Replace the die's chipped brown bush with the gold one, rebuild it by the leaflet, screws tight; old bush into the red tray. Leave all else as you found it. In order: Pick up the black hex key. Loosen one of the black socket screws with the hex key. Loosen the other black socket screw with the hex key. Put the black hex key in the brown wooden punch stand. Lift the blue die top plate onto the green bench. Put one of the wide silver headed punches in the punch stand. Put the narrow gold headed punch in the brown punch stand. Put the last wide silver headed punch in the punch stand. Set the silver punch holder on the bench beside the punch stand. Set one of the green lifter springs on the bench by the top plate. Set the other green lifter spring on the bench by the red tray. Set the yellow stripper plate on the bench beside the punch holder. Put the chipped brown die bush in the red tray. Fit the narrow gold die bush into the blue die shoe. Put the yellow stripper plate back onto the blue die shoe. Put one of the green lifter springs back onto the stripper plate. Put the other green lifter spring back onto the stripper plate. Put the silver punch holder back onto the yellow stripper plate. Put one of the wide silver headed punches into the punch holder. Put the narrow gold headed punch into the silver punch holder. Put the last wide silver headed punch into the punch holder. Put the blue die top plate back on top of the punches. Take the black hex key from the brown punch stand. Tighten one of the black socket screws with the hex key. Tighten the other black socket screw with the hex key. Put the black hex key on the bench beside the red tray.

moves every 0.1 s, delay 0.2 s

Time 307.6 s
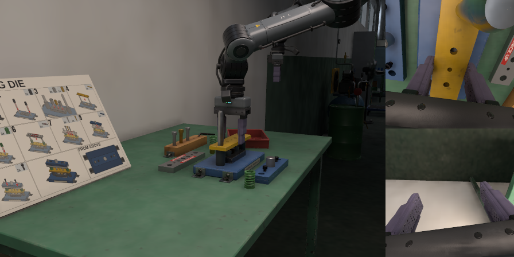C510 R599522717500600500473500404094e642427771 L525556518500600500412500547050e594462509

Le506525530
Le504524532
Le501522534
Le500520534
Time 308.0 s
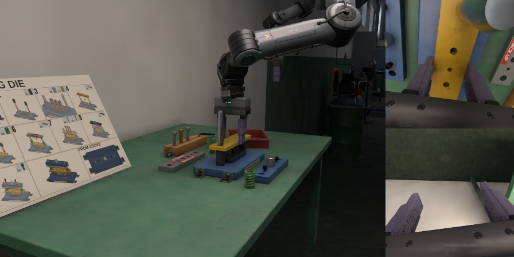C510 R599522717500600500473500404094e642427771 L525556517500600500412500547050e598474521

Le499517534
Le498515534
Le499513533
Le500511531
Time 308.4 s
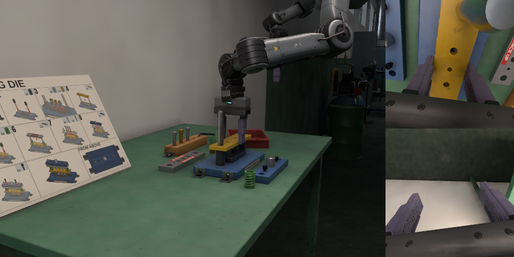C510 R599522717500600500473500404094e642427771 L525556517500600500412500547050e598482535

Le502509527
Le504507524
Le505506521
Le505504518
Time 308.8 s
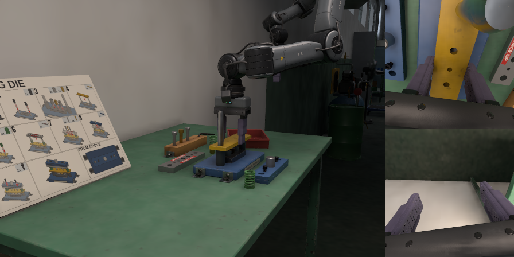C510 R599522717500600500473500404094e642427771 L525556517500600500412500547050e597487548

hold
hold
hold
L499484500
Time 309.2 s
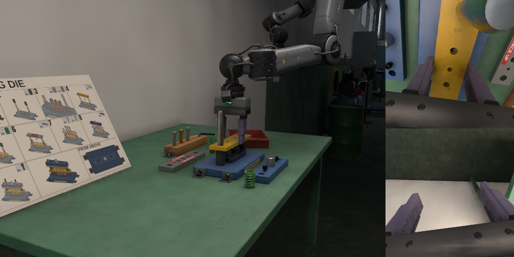C510 R599522717500600500473500404094e642427771 L525556517500600500412500547050e599489556

L499468500
L498455500
L499451500
L499447500
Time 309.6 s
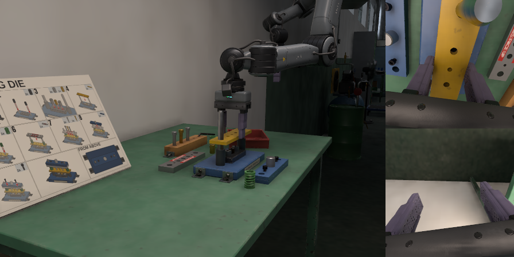C510 R600522717500600500473500404094e642427771 L525549518500600500411500547050e596489560

L497448500e473492526
L488458502e477492512
L475471504e478492499
L461486506e481493486
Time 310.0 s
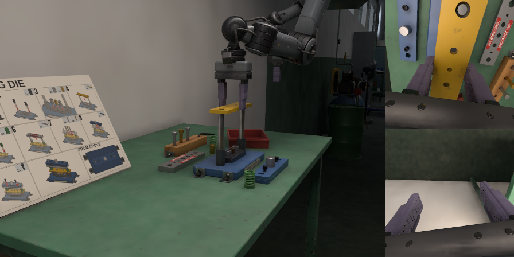C510 R599522717500600500473500404094e642427771 L524528518500600500411500546050e584486574

L453501508e485494476
L455514509e489494470
L459521508e491494468
L465530507e495494466
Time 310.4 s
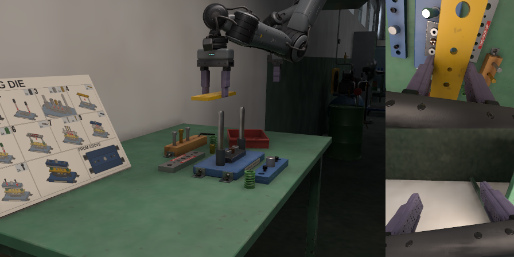C510 R599522717500600500473500404094e642427771 L510523521501600500411500546050e577484569

L471537506e496493465
L479543504
L483546503
L488549502
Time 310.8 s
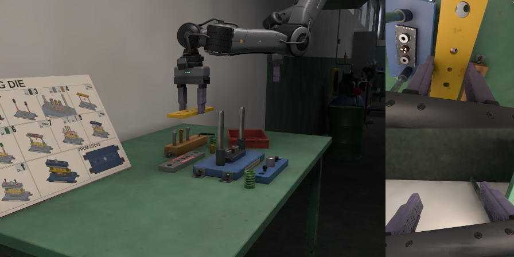C510 R599522717500600500473500404094e642427771 L494537524501600500411501547050e574480554

L492549501
L496541499
L497530498
L497515499
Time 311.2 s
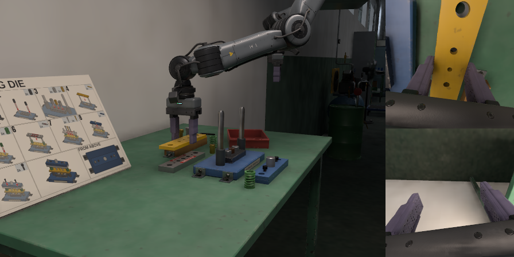C510 R600522717500600500473500404094e642427771 L490560525501600500412501547050e569475544

L497505499500500501516
hold
hold
L500500500
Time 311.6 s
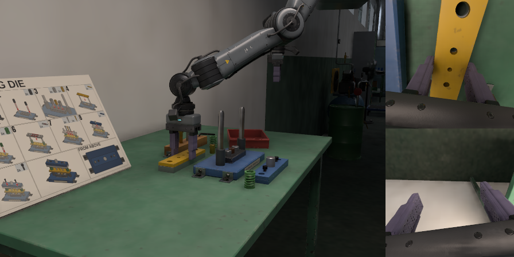C510 R599522717500600500473500404094e642427771 L489569525500600500411500547050e565471543

hold
hold
hold
hold
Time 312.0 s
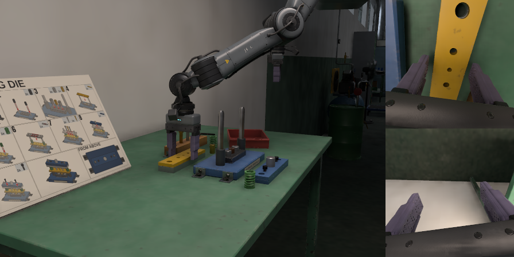C510 R599522717500600500473500404094e642427771 L489569525500600500411500547066e565471543

L500488501500500500465
L502475500500499500500e516512502
L509470498500498500500e522516505
L517470497500497499500e525517508
L527474494500496499500
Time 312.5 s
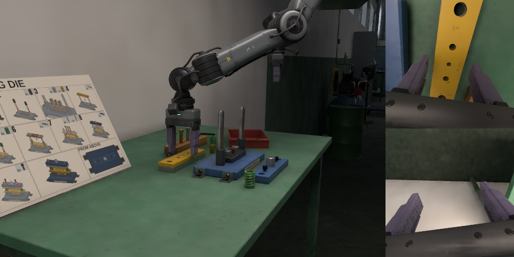C510 R599522717500600500473500404094e642427771 L489563525499600500411500546061e568474543

L535480492500495500500
L543487491500495500500
L547492490500495499500
L548496490500496499500
